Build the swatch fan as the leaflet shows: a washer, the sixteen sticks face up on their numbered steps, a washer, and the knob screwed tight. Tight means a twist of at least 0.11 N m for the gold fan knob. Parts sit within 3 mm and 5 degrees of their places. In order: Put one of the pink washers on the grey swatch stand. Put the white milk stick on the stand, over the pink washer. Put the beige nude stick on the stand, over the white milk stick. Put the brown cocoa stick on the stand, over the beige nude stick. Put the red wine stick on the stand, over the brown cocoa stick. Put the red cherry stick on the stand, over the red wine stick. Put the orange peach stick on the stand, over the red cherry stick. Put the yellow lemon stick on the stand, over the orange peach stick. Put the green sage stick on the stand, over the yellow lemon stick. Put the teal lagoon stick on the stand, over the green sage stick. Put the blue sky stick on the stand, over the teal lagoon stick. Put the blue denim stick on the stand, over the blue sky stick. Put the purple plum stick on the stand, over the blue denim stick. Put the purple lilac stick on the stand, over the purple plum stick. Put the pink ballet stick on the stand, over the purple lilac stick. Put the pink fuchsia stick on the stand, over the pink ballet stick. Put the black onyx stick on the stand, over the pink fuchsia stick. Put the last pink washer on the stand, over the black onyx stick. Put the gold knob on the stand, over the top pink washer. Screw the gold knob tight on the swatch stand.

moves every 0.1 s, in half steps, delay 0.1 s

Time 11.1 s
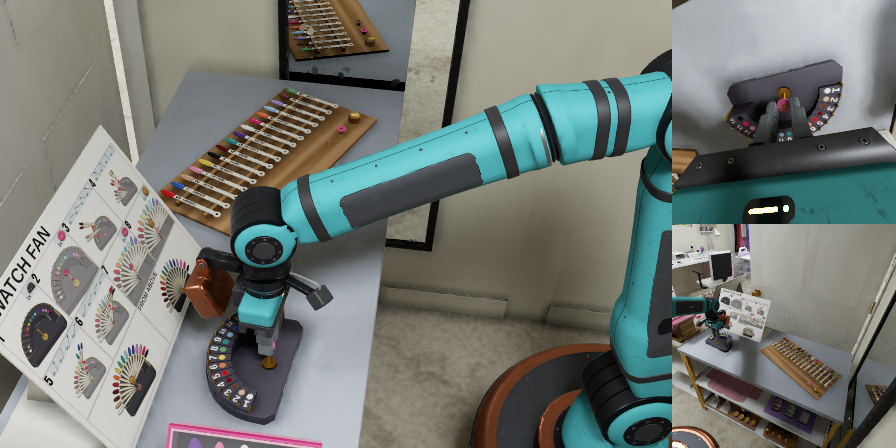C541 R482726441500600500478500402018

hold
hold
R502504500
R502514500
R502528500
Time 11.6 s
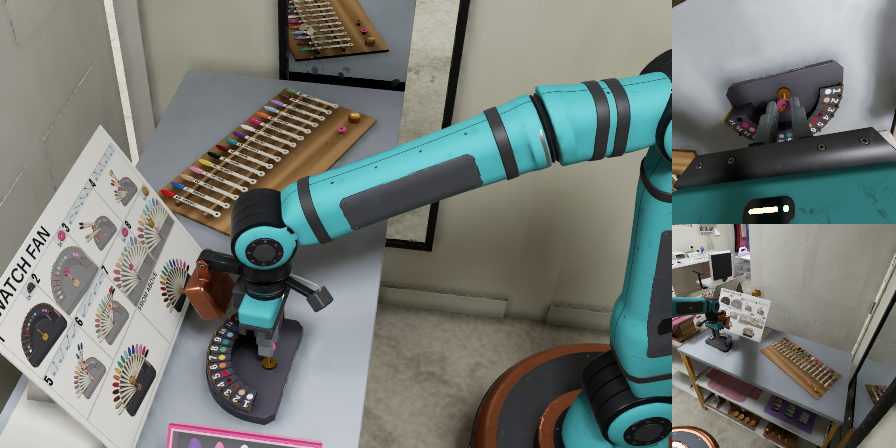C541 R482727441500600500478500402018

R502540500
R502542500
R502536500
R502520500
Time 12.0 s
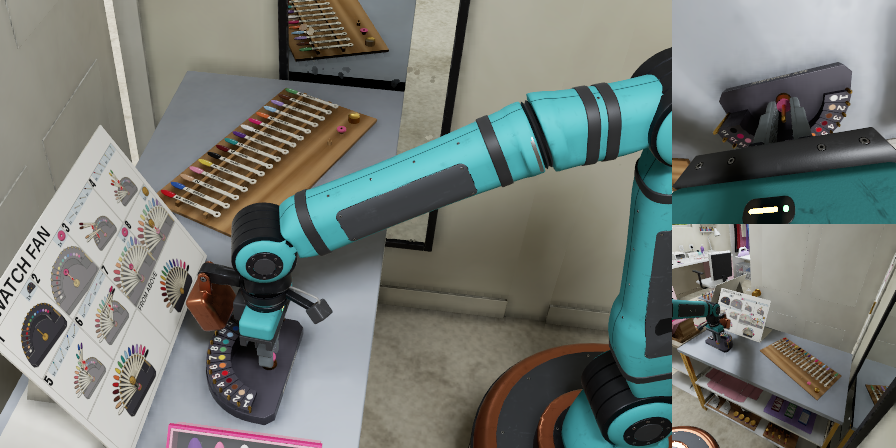C541 R482733441500600500478500402018

hold
R502500500500500502500
hold
hold
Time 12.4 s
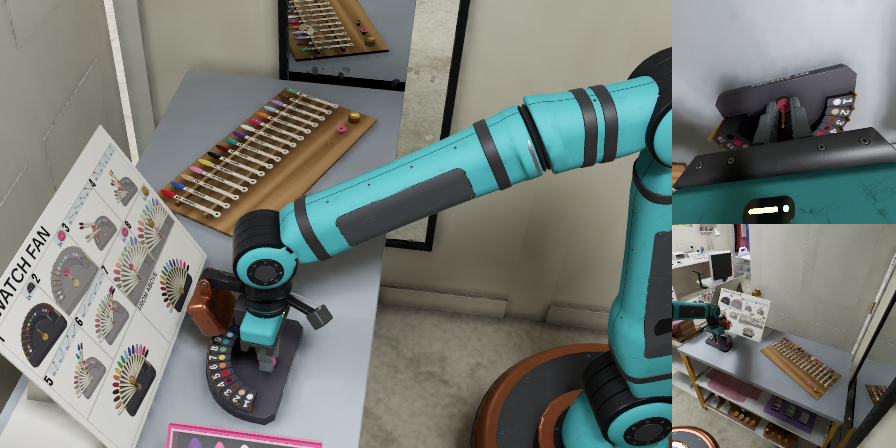C541 R482735441500600500478500402018

hold
R502498500500500500510
R502498500500500500509
hold
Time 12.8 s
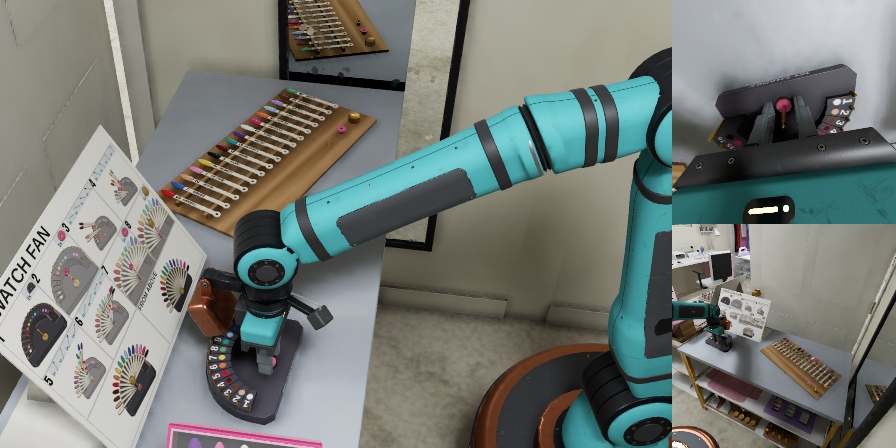C541 R482735441500600500478500402028

hold
R500490502
R500476502
R502452502
R502424500
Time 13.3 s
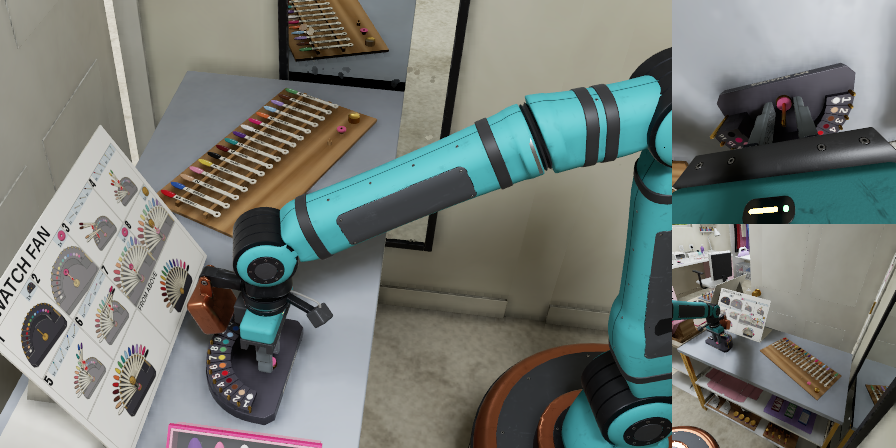C541 R482733441500600500478500402027

R503416512
R499428533
R499452568500500500490
R497474605500502500500
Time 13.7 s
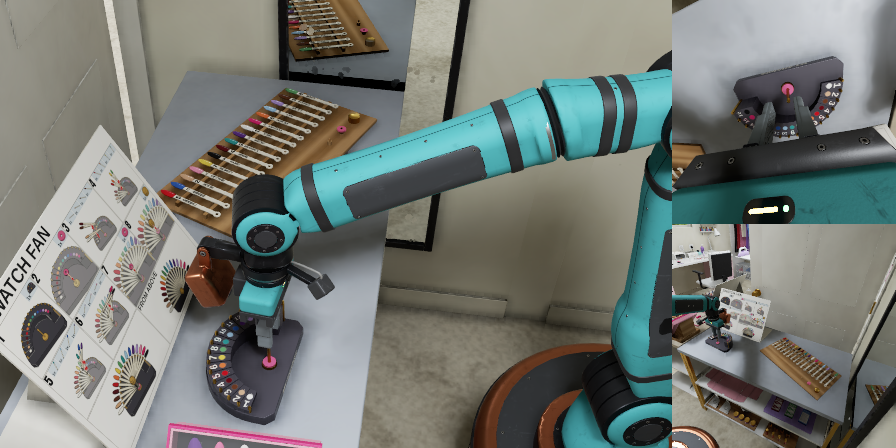C541 R482720446500600500478500402021

R497488634500504500500
R497496648500506500500
R497500653500508500500
R496498653502510500500
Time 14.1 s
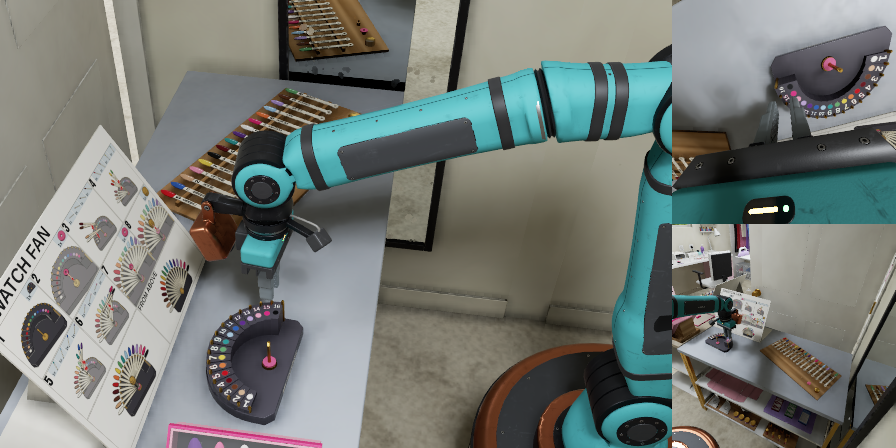C541 R481719469500600499475499403017

R496498654502512500500
R497498654502512499500
R497500655502512499500
R496498654502512499500
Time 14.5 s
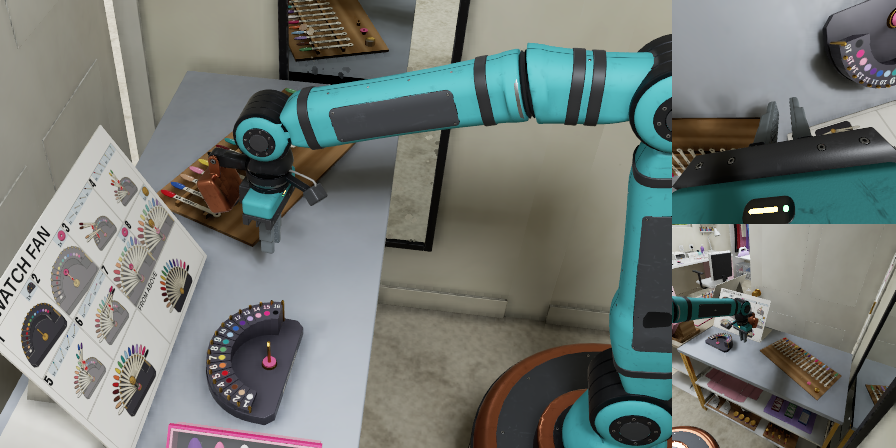C541 R480719492500600499469499405017

R496498653502512499500
R495498654502512499500
R496498655503512501500
R496498654503510501500
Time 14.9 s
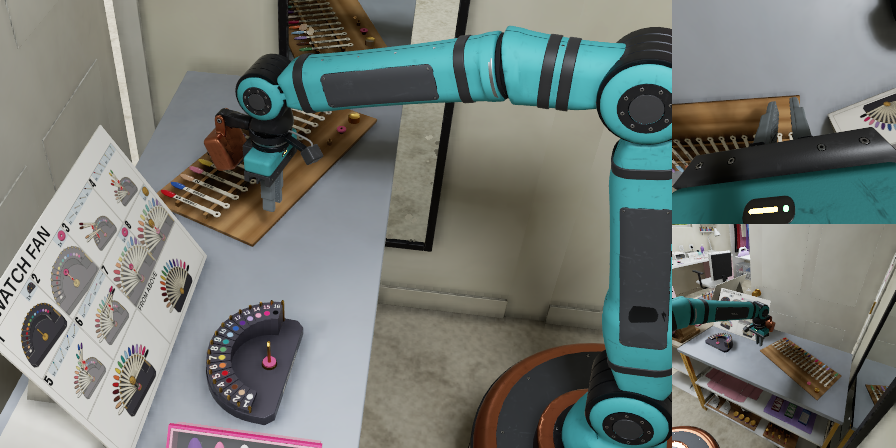C541 R479719521500600499462499408017

R496498653503512501500
R496498652502512499500
R496498653502512499500
R496498655502510499500
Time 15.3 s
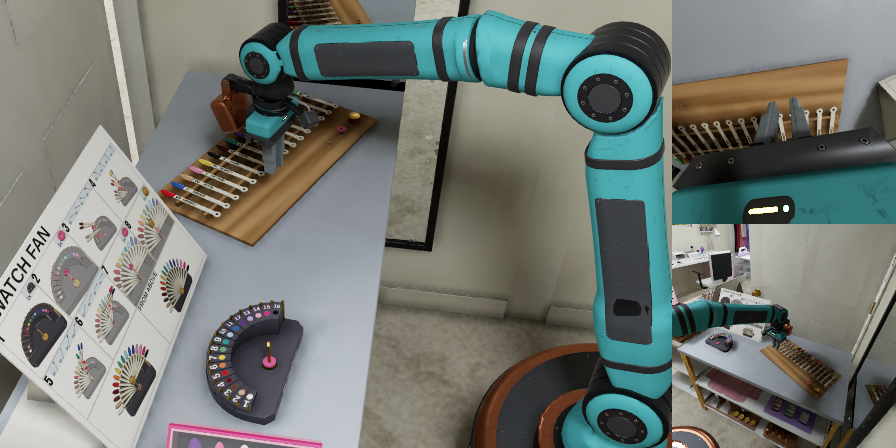C541 R479719544500600499456499410017

R496498654503510501500
R496498653503510501500
R496502647
R497506639502506499500
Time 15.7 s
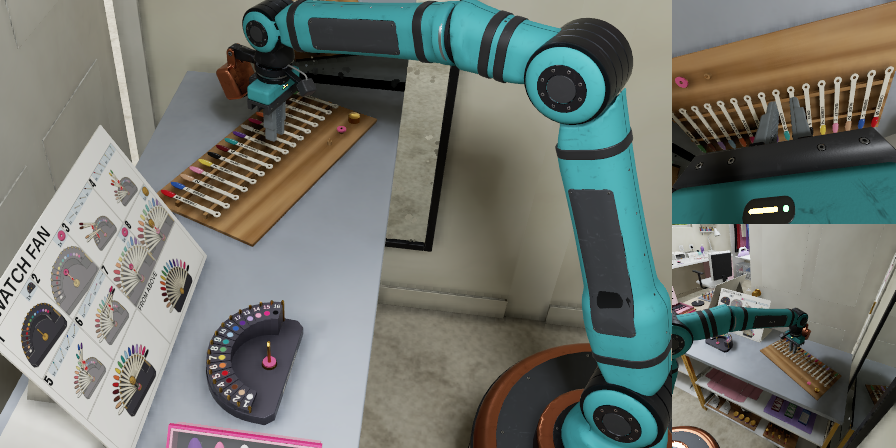C541 R478718570500600500451499413017

R497520612
R499536574
R501546537
R501544513
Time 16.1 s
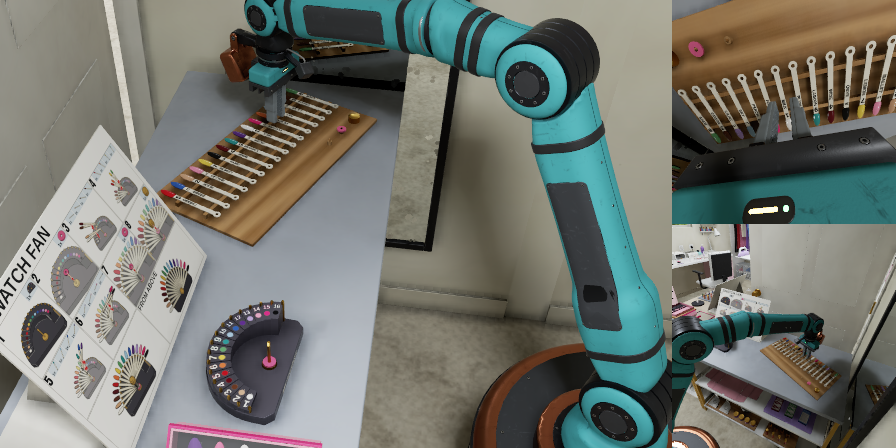C541 R477723588500600500449500414017

R501532502
R502518499
hold
hold
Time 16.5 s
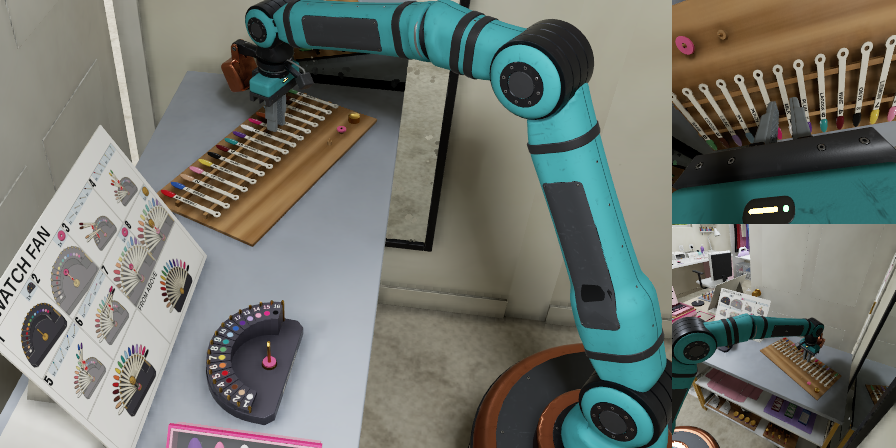C541 R477729589500600500449500414017

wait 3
R501496497
hold
hold
R508504493
R513514490
R516528488
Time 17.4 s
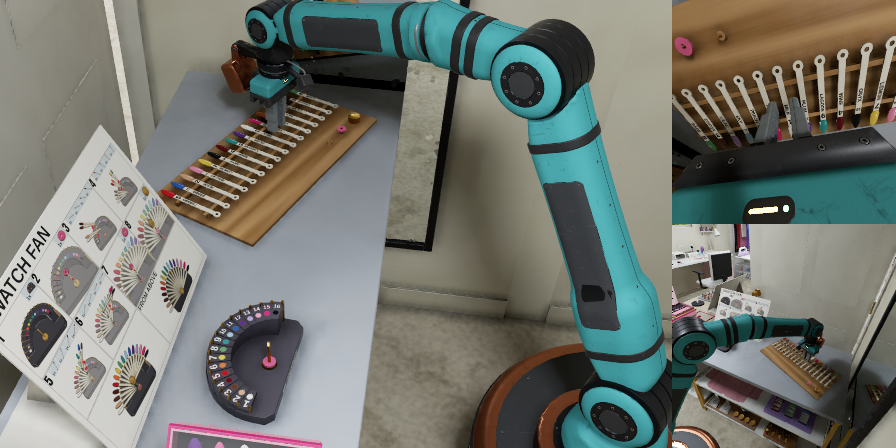C541 R477729588500600500449500414017

R516536491
R512534493
R507524496
R502512496
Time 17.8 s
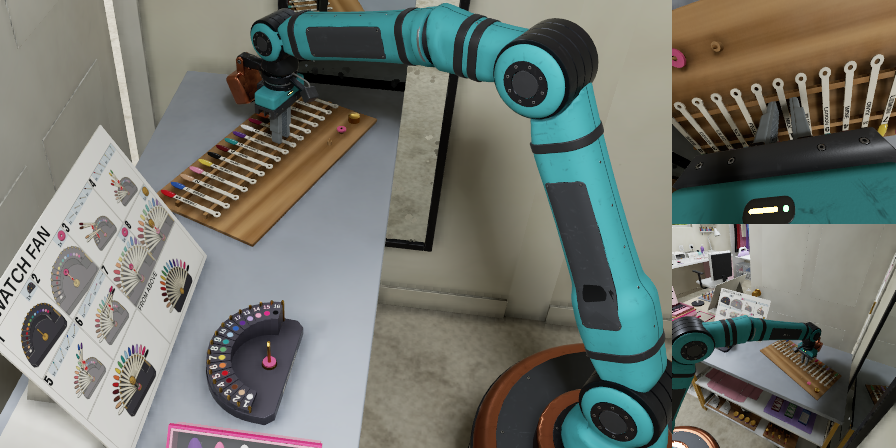C541 R479736587500600500449500414017

R501504497500500500483
hold
R502498499
hold
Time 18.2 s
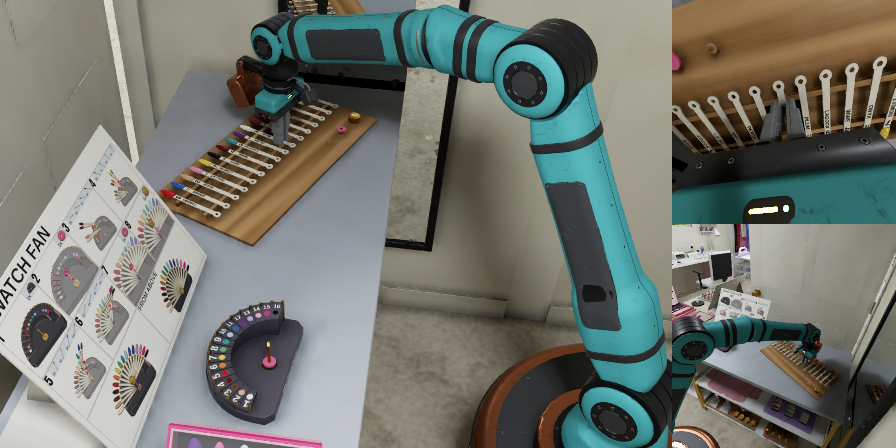C541 R479736587500600500449500414008

R503496501
R502484499
R503466498
R503434489501498502500
R502412476501496502500
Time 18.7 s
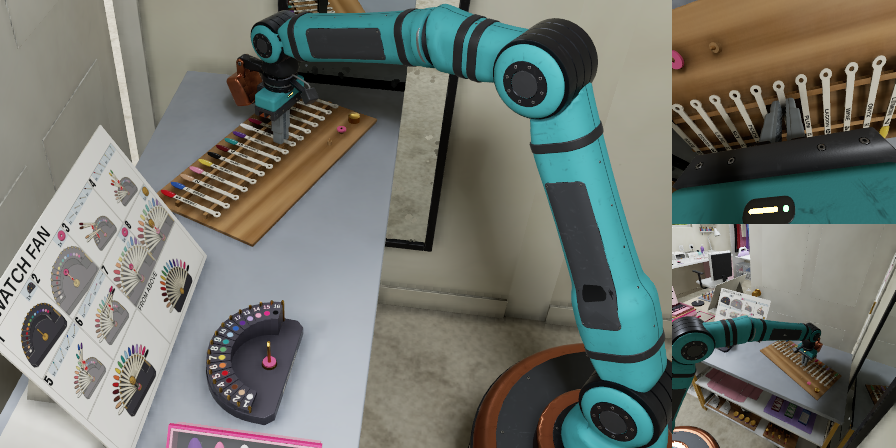C541 R479733587500600500449500414008

R501412446500492500500
R501428414500486500500
R502456382500476500500
R502476360500466500500
